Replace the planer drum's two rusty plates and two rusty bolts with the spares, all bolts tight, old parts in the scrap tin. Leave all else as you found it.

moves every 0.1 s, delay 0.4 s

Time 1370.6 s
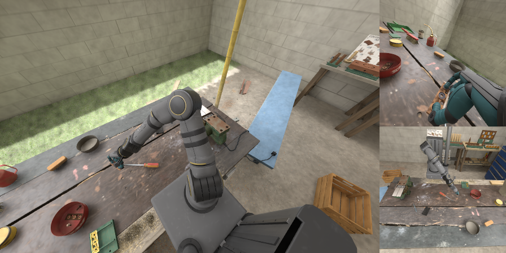C551 R404660309482591462409500543026t515515590i513568592m506538553e496565326 E462552

R435509441499483500500
R433509443500485501500
R436513446500488501500
R440517450500490501500
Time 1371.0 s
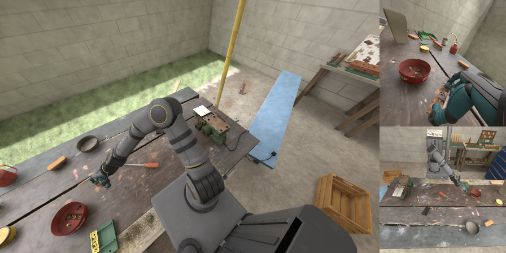C551 R393663287493590457402501518025t515515590i513568592m506538553e481569322 E462552

R450518459500492501500
R462517469
R477511481500497501500t499504499
R488506491
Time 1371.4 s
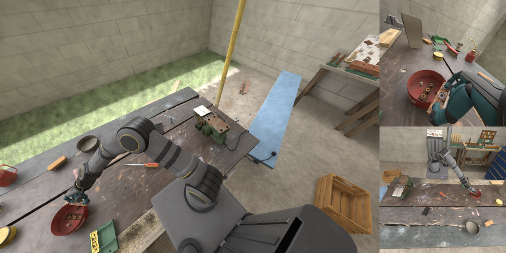C551 R373667269500590456400501502025t515515590i513568592m506538553e462576305 E462552

hold
hold
hold
R500499501
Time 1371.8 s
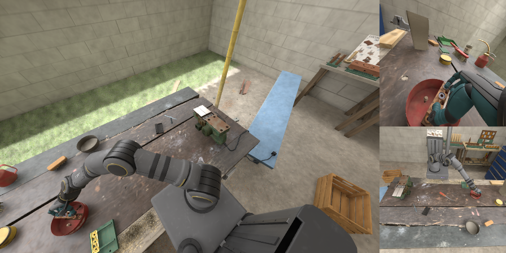C551 R362672260503590456400501495026t515514590i513568592m506538553e453587292 E462552

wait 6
R502498501
hold
hold
hold
hold
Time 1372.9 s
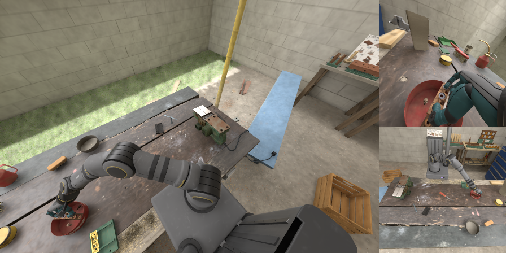C551 R361672259502590456400500495026t515514590i513568592m506538553e452588291 E462552

R501513500
R501525500
R501535500
R500535500
R501526500
